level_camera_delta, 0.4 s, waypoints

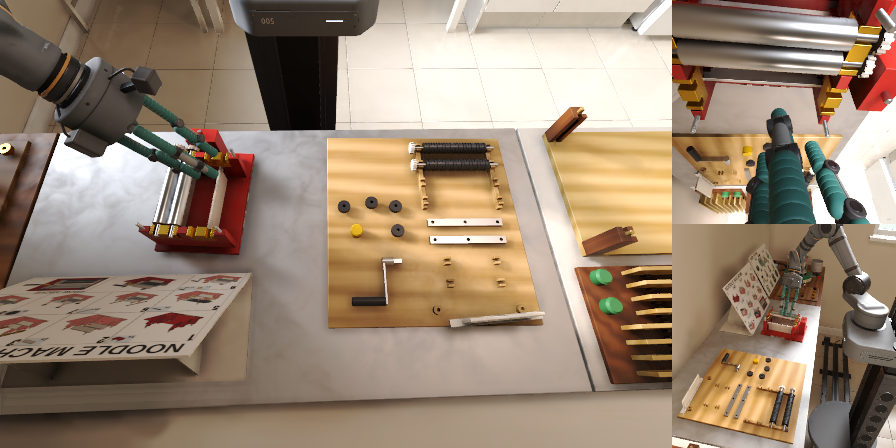R -224 489 310, 52 86 -3, -60 38 71, 43. Base. Camera 632, 2 93 38, 100 -2 0

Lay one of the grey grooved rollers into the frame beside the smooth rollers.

R663500529480456521500 B500500500
